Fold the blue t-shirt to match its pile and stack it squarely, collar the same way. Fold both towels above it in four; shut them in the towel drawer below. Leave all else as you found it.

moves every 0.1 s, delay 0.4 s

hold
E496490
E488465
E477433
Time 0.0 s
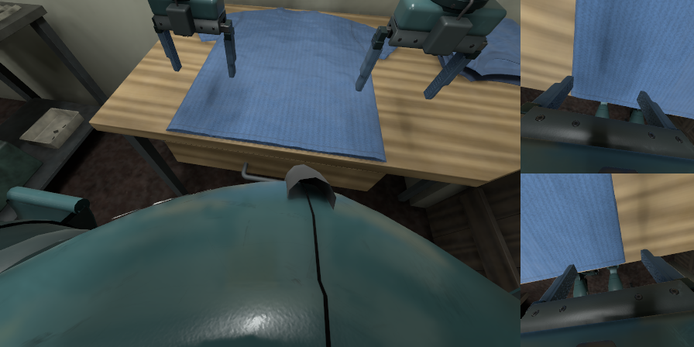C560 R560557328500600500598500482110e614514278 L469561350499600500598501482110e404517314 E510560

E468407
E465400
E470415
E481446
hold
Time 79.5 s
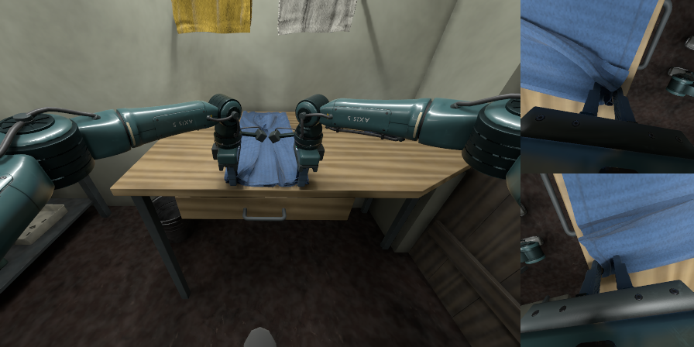C535 R530588368500600510501490600022e578524306 L479586368500600509499509400022e427531309 E500535

R500505502499500500493 L500505502499500500493
R501505502499500500494 L500506503499500500493
R501506501 L499506502
L499505502
R501505501
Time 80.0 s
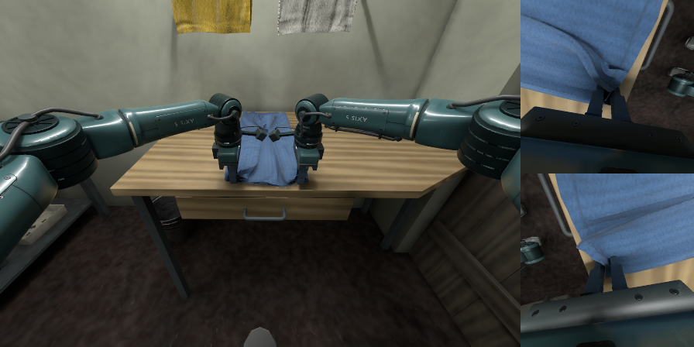C535 R530587369500600510501490600010e577525307 L480586369501600509499509400010e428531309 E500535

hold
hold
hold
R501501498500500499500 L499501498500501501500
R502497495 L499497496501501501500
R502494493501500500500 L498494494501500501500
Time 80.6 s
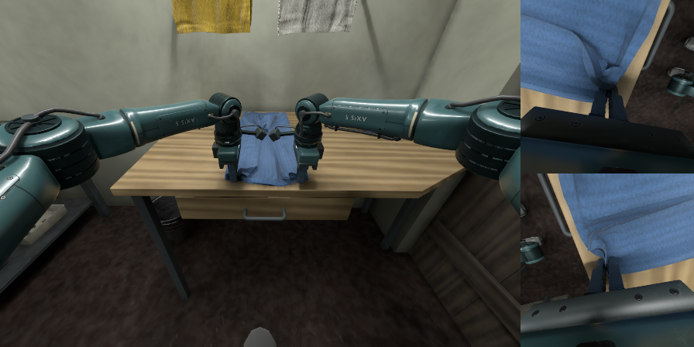C535 R530587369500600509501491600007e577525307 L480586370501600509499509400007e428531310 E500535

R502491492 L499491492501500501490
R501489488501500500500 L499490487
R500489483 L499489483501500500500
R500489479501500500500 L500489480
R500489479 L500489480501500500500
R500490479501500500500 L500489480501500500500
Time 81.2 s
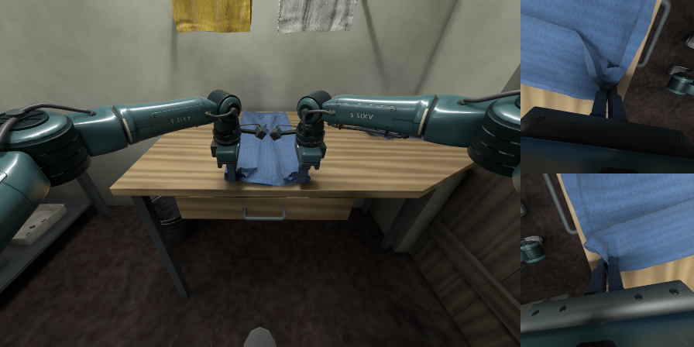C535 R531585366500599510501490599005e580523305 L479584367499599510498510401004e426529308 E500535

R500490480 L500489480
R501490480501500500500 L501490479501500500500
R500490479 L501489479
R500488478 L500487478
R500486477 L500485477
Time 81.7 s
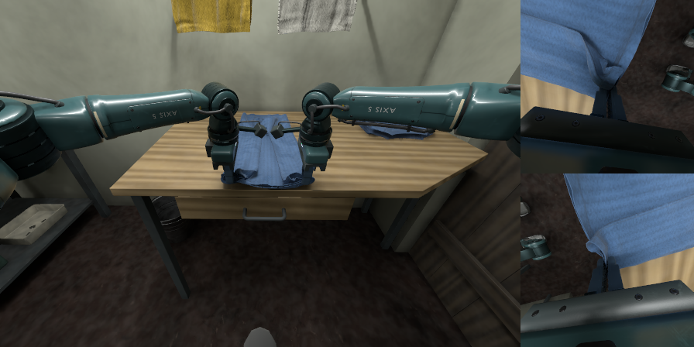C535 R531579356500599512501488599005e587518301 L479578357499599512499512401004e418524305 E500535

R500485477 L499485477
R500485476500500499500 L500485477
R500485476 L500484477
R500485476 L500484476
R500485477 L500484476500500499500
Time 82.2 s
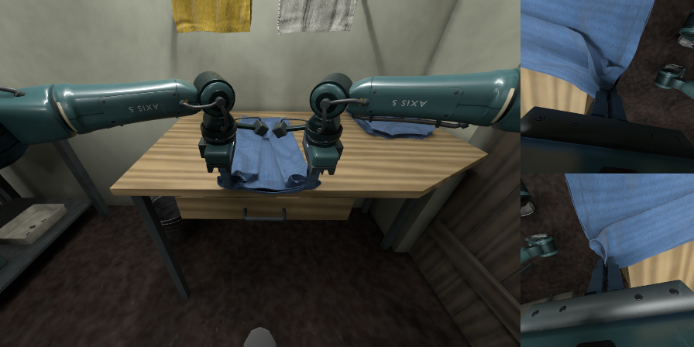C535 R531573345500599513501487599005e592513296 L479572345499599514499514401004e413520302 E500535

R500485476 L500485476
R500485476e506489489 L500485477
R500485477e505488489 L500485477
R500484478499500500500 L500484478499500500500
R500484479 L500483479
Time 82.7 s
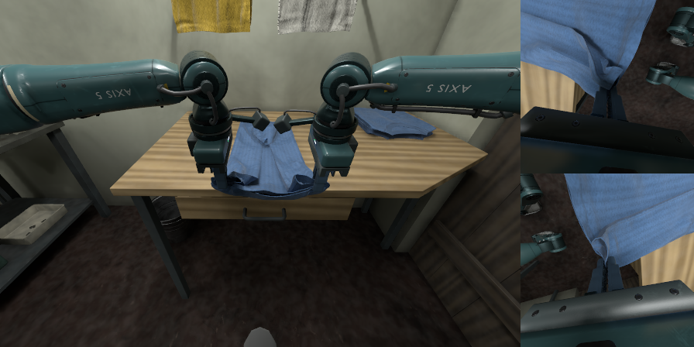C535 R530565333501599514501486599005e597509291 L478564333499599514499514401004e409516299 E500535

R500484480498500500500 L500483480498501500500
R500484480 L500484479e498487492
R500484480498500500500 L500483480498500500500e499482489
R500484479 L500483480e499479486
R500483479498500500500 L500483480498500500500e499478485
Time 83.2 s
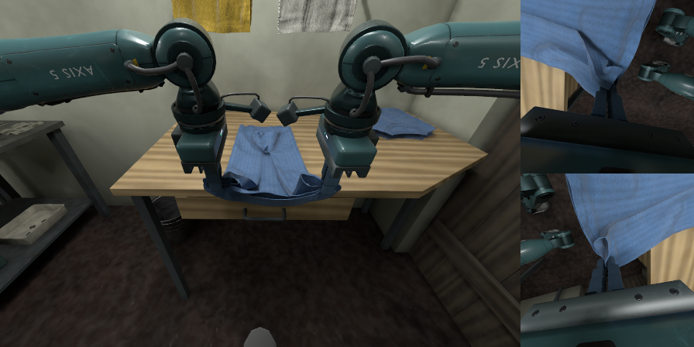C535 R530557320501599513501487599005e599504286 L478555321500599513499513401004e406511295 E500535

R500484479 L500483479e499478484
R500484480498500500500 L500483480498500500500e499478483
R500485481 L499485481e499481483
R500490488 L500490488e500488489
hold
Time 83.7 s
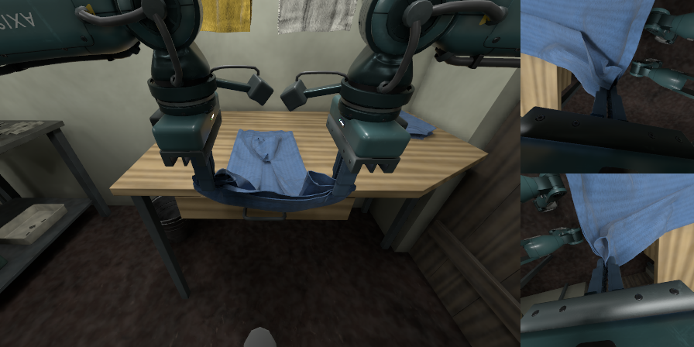C535 R530548310500599510501490599005e601500281 L478547310500599510498510401004e405502289 E500535

L500500500
hold
hold
hold
hold
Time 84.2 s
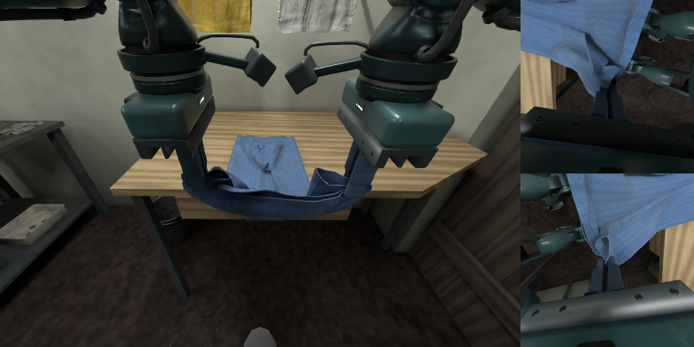C535 R530542302500600509501491600005e602497278 L478541303499600509499509400004e405494283 E500535

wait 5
R500492500e497492494 L500492500e502492494
R500485499e495485489 L500484500e503486488
R499481499500501500500e494482486 L500480499e503486488
R500481499e494484486 L500481499e504488488
R500481500e495488490 L500482499e504487487
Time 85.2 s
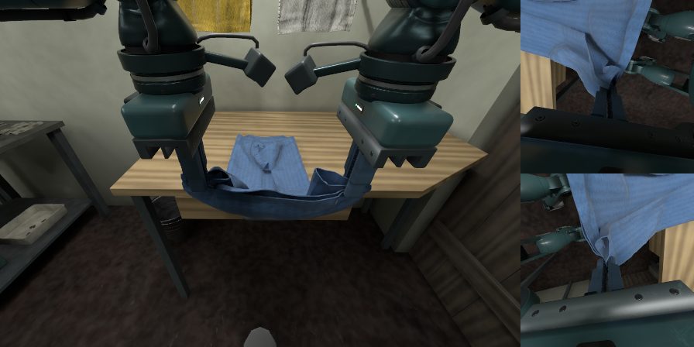C535 R530542302500600508501492600005e601497278 L478541303499600508498508400004e405494283 E500535

R500481499 L500481499e504489489
R500481499 L500481500
R500481499 L500481500
R499481499 L500481499
R499483499 L500482499e503492492
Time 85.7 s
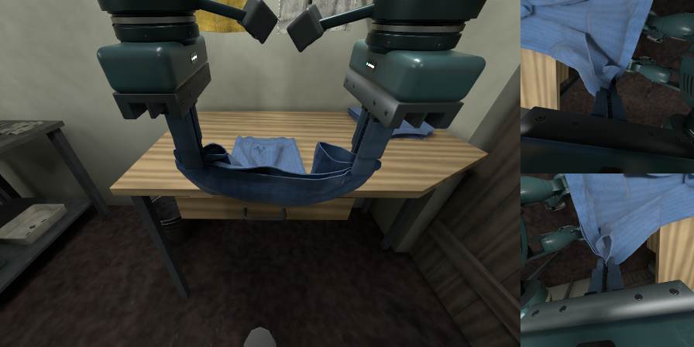C535 R530532302500600508502492600005e599489272 L478531302500600509499509400004e407487277 E500535

R500489500500500499500 L500489500e502493493
hold
hold
L500500500
hold
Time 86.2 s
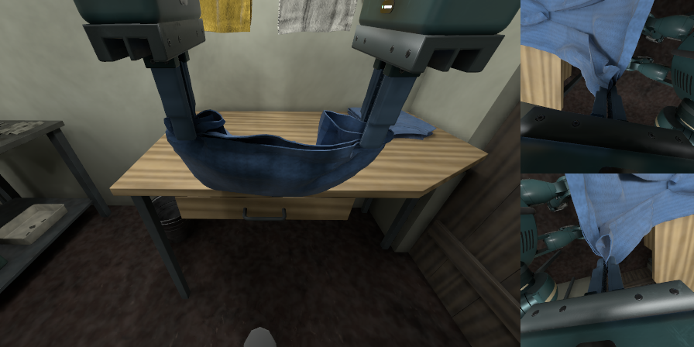C535 R530522301500600508501492600005e597487271 L478521302500600509499509400004e409484274 E500535

hold
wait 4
B503500500
B512500500
L500500501500500499500 B524500499
L500501502 B537499499
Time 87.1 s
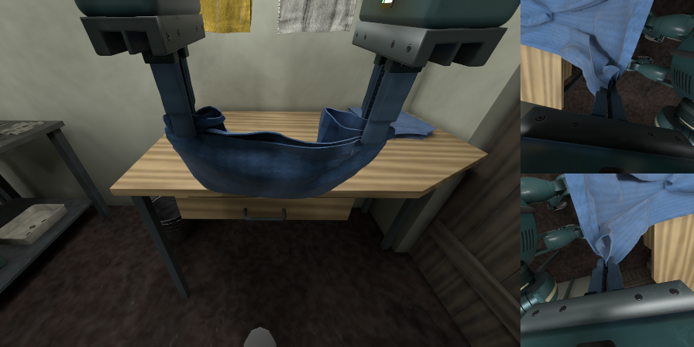C535 R530522302501600508501492600005e597486271 L478521302500600508499508400004e409483273 E500535

B547499499
B555499499
B561499498
B566499498
B567499498
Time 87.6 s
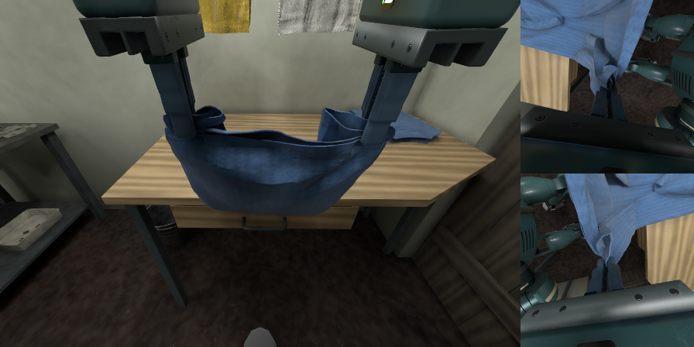C535 R530522302501600509502491600005e597486268 L478521302501600509499509400004e409483270 E500535

B566499498
B563498498
B558499498
B550499499
B541499499
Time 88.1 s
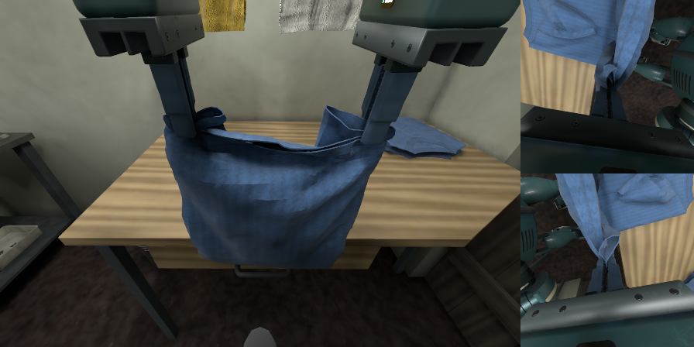C535 R530522302501600508502492600005e597486267 L478521302500600508499508400004e409483269 E500535

B530499499
B518500499
hold
hold
hold
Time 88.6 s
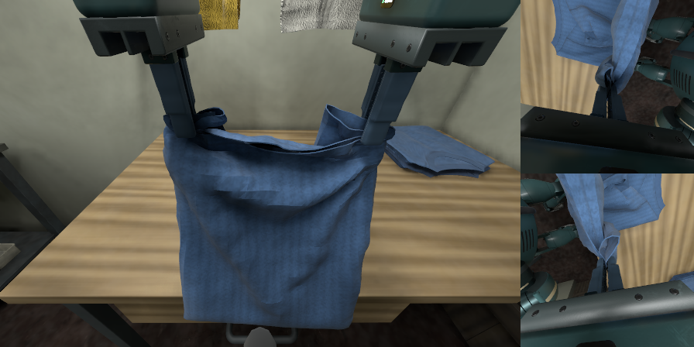C535 R530522302501600508502492600005e597486269 L478521302500600508499508400004e409483271 E500535

R500500500
hold
hold
hold
hold
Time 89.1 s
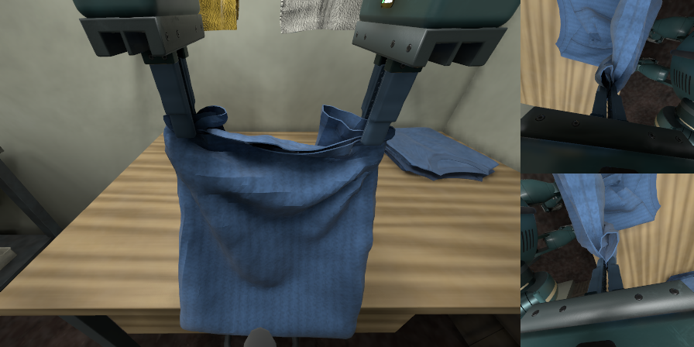C535 R530522302501600508501492600005e597486271 L478521302500600509499509400004e409483273 E500535

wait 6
R499507510498500500500e495497501 L499507510498500500500
R497514521495500500500e491499507 L497515520495500500500
R496518527494499500500e490503514 L496520526494499500500
R496518527494499500500 L496519526494499500500
R497517525495499501500 L497517525495499500500
R496518526494499501500 L496518525494500501500
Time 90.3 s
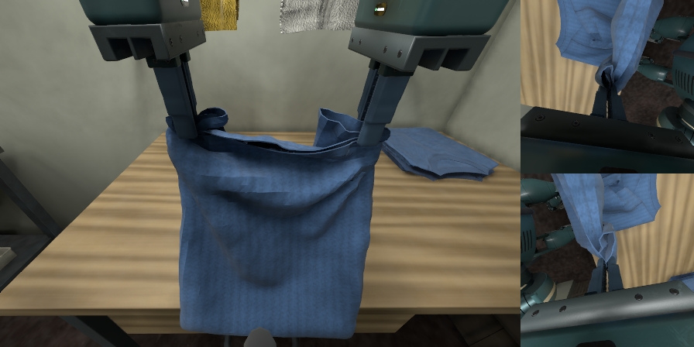C535 R530524304501600506502494600005e596486271 L478523305500600507499507400004e409484274 E500535

R496518526494499500500 L496518525494500501500
R497518525495500500500 L496518525495499500500
R498520523495500500500 L498521523495499500500
R499523521495500500500 L500524520495500500500
R500525519496500500500 L500526519496500500500
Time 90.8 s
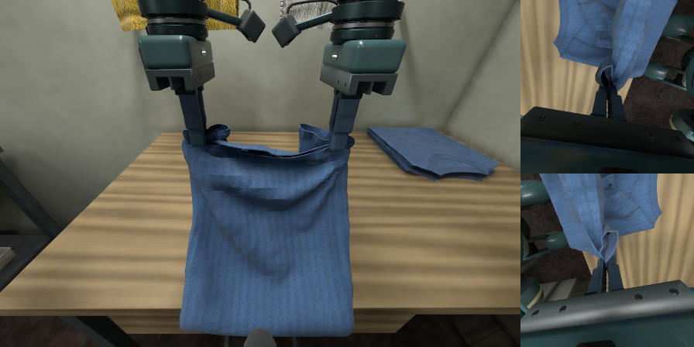C535 R528533318500600495500505600005e590489280 L476532318500600495499495400004e411490283 E500535

R500525519496500500500 L500525519496500500500
R500524519496500500500 L500524518496500500500
R500525519495500500500 L499525519495500500500
R499525519495500500500 L499526519495500500500
R499525519496500500500 L500525518495500500500
